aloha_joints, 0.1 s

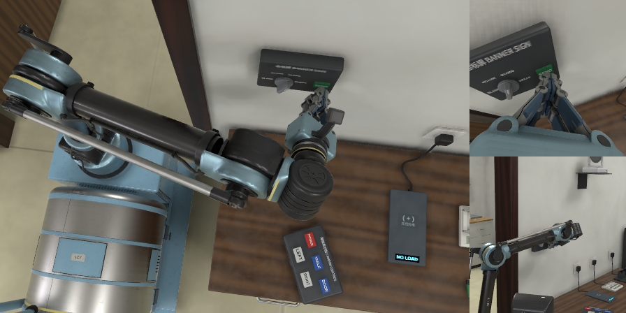R joints 107 11 80 59 98 114, 292 -626 1255, 85 -11 -52, -37 -83 -42, 0. Camera -36 -498 2072, 22 3 -97, 12 -99 0
[1.869, 0.184, 1.394, 1.026, 1.718, 1.997, 0.00]

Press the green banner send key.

[1.902, 0.200, 1.384, 1.024, 1.749, 1.979, 0.00]
